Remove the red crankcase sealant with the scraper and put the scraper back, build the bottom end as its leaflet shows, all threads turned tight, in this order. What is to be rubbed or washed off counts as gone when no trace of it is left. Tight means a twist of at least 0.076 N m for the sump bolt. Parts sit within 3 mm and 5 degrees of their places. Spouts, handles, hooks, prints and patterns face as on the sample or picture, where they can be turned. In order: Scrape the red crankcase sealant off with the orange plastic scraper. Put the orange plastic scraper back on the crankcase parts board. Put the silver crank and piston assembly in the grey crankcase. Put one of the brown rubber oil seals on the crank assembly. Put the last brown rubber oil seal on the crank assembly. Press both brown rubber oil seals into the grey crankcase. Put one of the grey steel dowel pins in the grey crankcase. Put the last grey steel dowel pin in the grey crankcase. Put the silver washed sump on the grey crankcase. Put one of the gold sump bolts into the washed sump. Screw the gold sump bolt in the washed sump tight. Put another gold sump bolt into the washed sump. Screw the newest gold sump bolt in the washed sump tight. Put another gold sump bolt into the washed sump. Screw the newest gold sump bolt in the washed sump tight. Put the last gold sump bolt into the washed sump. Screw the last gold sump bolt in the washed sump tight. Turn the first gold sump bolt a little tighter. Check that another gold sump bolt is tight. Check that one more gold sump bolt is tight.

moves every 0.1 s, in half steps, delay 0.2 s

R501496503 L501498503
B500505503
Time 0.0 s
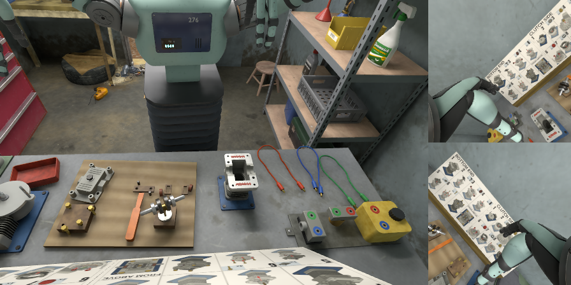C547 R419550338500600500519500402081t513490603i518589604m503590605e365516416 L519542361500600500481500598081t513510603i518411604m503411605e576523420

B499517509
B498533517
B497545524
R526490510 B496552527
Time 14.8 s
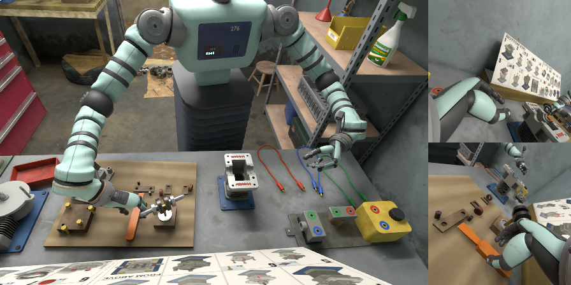C547 R451661326500600500600500501029t513519604i518560605m504560605e415618395 L576632359404526490489500599006t513474604i513448605m505463562e620623460

R501510503
R499504502i500496500m500496500 L501496503
Rt500503500i500496500m500496500
Rt500503500i500496500m500496500
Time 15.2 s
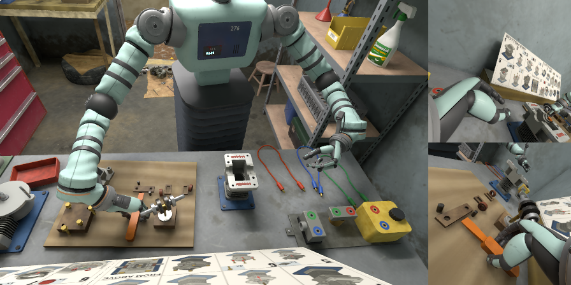C547 R450664326500600500600500501022t513522604i518557605m504557605e416620395 L576632359404526490489500599006t513474604i513448605m505463562e620623460

R501496503t500500501i500496500m500495500
Rt500507499i500496499m500498499
Rt502522492i499487495m500494497
Rt504535483i499480491m500490495
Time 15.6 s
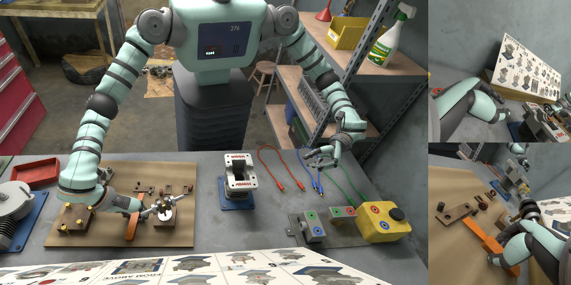C547 R451664326500600500600500501019t513522605i518554605m504553605e416620395 L576632359404526490489500599006t513474604i513448605m505463562e620623460

Rt505536481i499478490m500489495
Rt504535481i499476488m501487494
R501492503t504535482
R501484503
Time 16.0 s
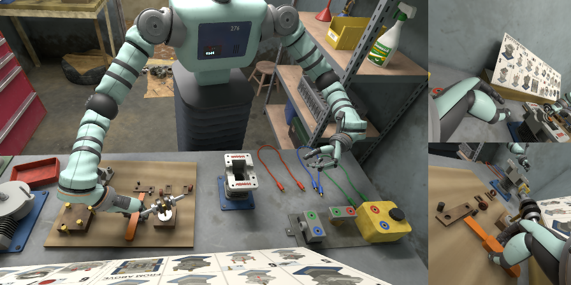C547 R451664326500600500600500501015t513525604i518553605m503554605e416620395 L576632359404526490489500599006t513474604i513448605m505463562e620623460

R501472503499502502500i497476489m500486494
R503458504495504504500
R506444506491512509500
R512430511482522515500
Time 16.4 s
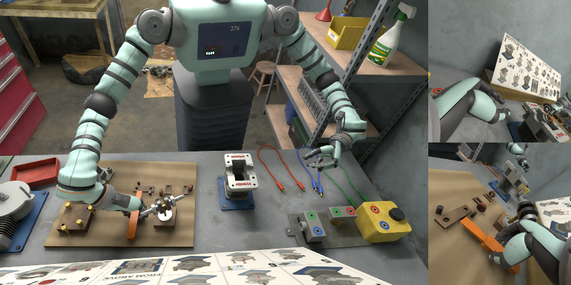C547 R451661326499600499600501499016t512525604i519553605m504554605e414618395 L576632359404526490489500599006t513474604i513448605m505463562e620623460

R525420521476532523500
R539414529471540527500e468484516
R556414538466542527500e485480498
R570416546466542529500e503472474
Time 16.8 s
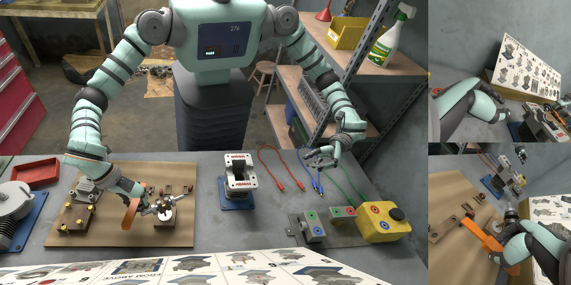C547 R455643329479596483595516474016t512525604i518553605m504554605e405615400 L576632359404526490489500599006t513474604i513448605m505463562e619623460

R581424552467544530500t506536481e531470449
R589432554468544528500e565470429
R589442554469542526500e590468422
R584452554470540525500e602450420
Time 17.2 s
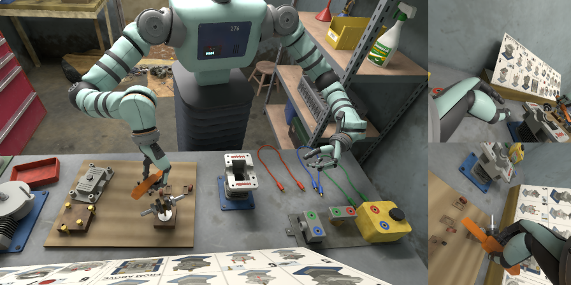C547 R471626340451582471576525440016t513525604i518553605m504554605e411609390 L576632359404526490489500599006t513474604i513448605m505463562e620623460

R581458552473536524500e604388412
R578466548474532522500
R571474545474532522500
R572478547476536523500
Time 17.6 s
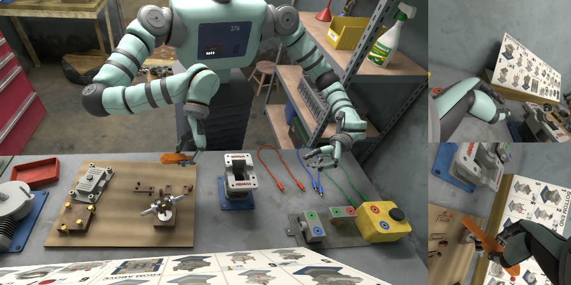C547 R489618351429564471553521418016t513525604i518553605m504553605e435585372 L576632359404526490489500599006t513474604i513448605m505463562e620623460

R581482552472540526500
R579486551469542526500e723384577 Le498500495
R566498542472536521500e685438592
R545510530479524513500e629488577
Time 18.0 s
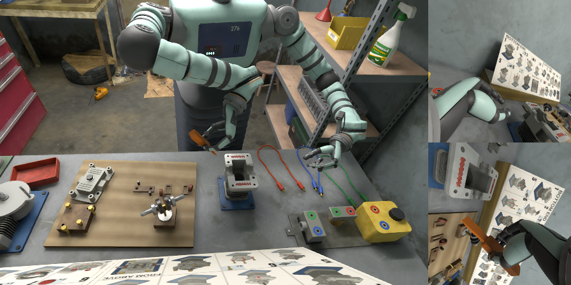C547 R505614361411542482524509403016t513525604i518553605m504553605e480549378 L577632359404526490489500599006t513474604i513448605m505463562e620623460

R521514516489512508500e570510544
R506512506496506503500e532512520
R499504502
hold
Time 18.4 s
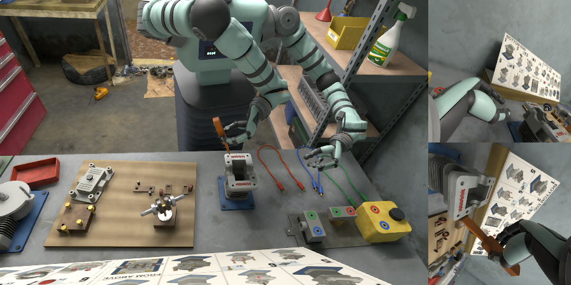C547 R512617366406534490510499401016t513525604i518553605m504553605e499547390 L577632359404526490489500599006t513474604i513448605m505463562e620623460

hold
hold
hold
hold
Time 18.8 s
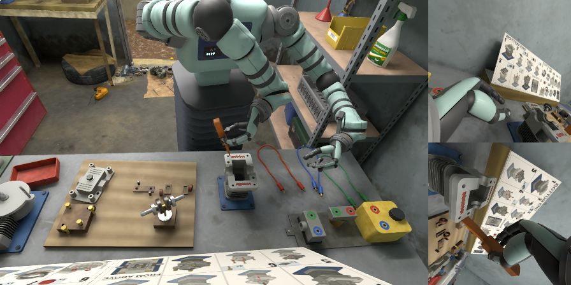C547 R512617366406534490511500401016t513525604i518553605m504553605e499547390 L577632359404526490489500599006t513474604i513448605m505463562e620623460

R493498501
R493498501
hold
R497498501
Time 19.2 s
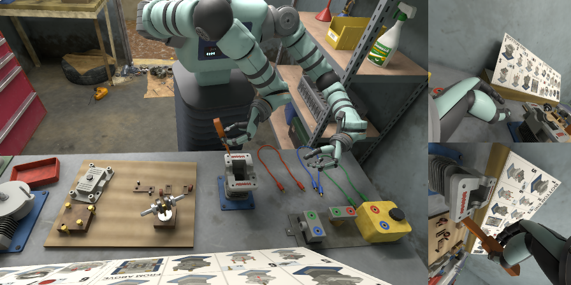C547 R512617366406534490511500401016t513525604i518553605m504553605e499547390 L577632359404526490489500599006t513474604i513448605m505463562e620623460

hold
hold
R495504502499500502500
R492510502497498501500
R488514500497498501500
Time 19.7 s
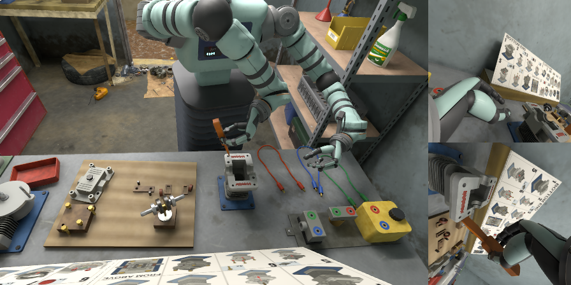C547 R512618366406533490511499401016t513525604i518553605m504553605e499548390 L577632359404526490489500599006t513474604i513448605m505463562e620623460

R487516499
R493512501
R503508502
R517506503
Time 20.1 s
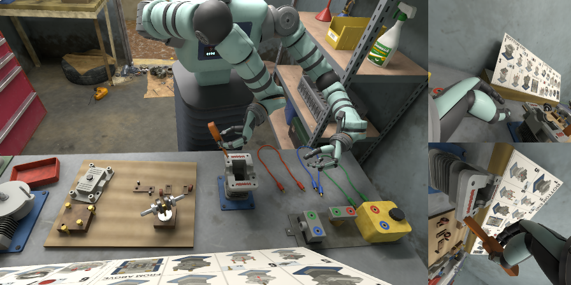C547 R510621365406533488512498401016t511525604i518553605m504554605e499550389 L576631359404526490489500599006t513474604i513448605m505463562e620623460

R525506505
R529502505t506535481
R529500505e516518509
R527498506e517522507
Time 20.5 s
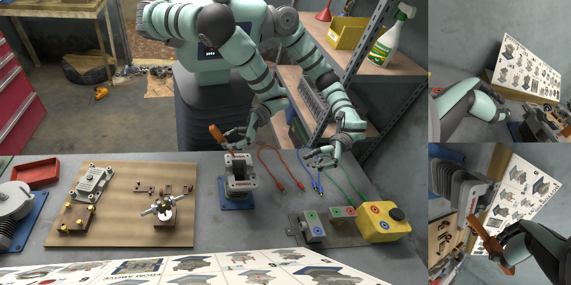C547 R515622366406533489511498401016t512525604i518553605m504554605e502552391 L577632359404526490489500599006t513474604i513448605m505463562e620623460

R525498505e514518508
R525496505500498500500e510520503
R523488504e508516502
R514484503e500504500
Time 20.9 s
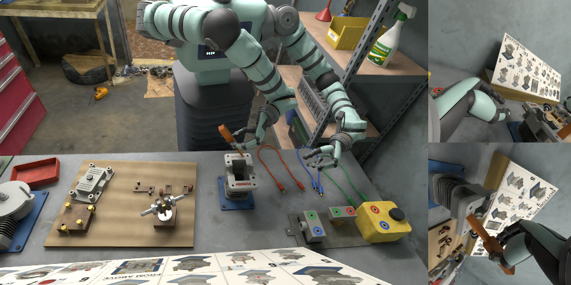C547 R521621367406533488512498401016t512525604i518553605m504554606e505555393 L577632359404526490489500599006t513474604i513448605m505463562e620623460

R499480502e495494497
R469484499e486480492
R440492496
R439504498
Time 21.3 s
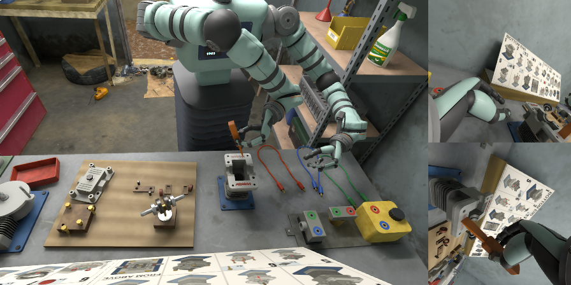C547 R520618366406533488512498401016t512525604i518553605m504554605e503552392 L577632359404526490489500599006t513474604i513448605m505463562e620622460

R454510497
R471512498
R485512498
R501508503
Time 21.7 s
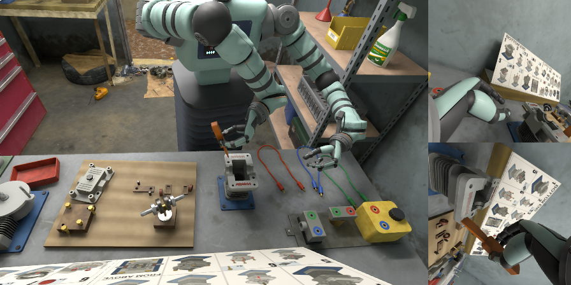C547 R510620365406533488512498401016t512525604i518553605m504554605e498550389 L576632359404526490489500599006t513474604i513448605m505463562e619622460

R514504503
R525504505
R529506505
R533508507
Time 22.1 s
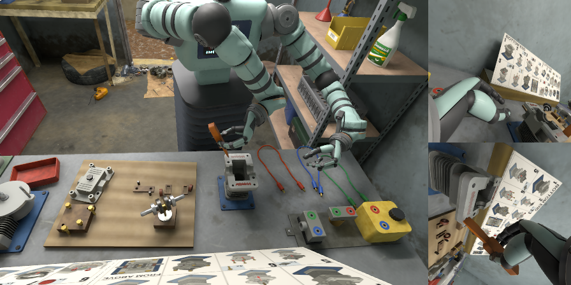C547 R512620366406533488512497401015t508526603i517553605m503554605e500551390 L576631360404526490489500599006t513474604i513448605m505463562e619622460

R534508505
R531508506e517524507
R528508507e515524506
R524502506e511520504
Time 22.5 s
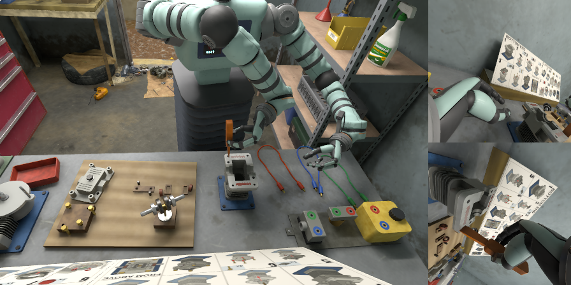C547 R519620366406532488512497401015t506526603i517553605m503554605e504554392 L577632360404526490489500599006t513474604i513448605m505463562e619622460

R520492502e501512498
R509486489e495506493
R498484471e491500491
R484486450e478504478
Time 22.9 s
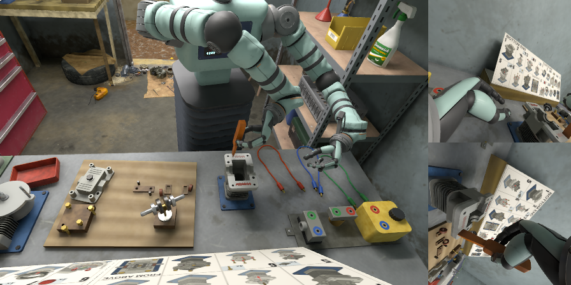C547 R523619364406532488512498401015t507526603i519553605m504555605e505556393 L577632359404526490489500599006t513474604i513448605m505463562e620623460

R470490431t509535482
R463496422
R464498420
R470496435
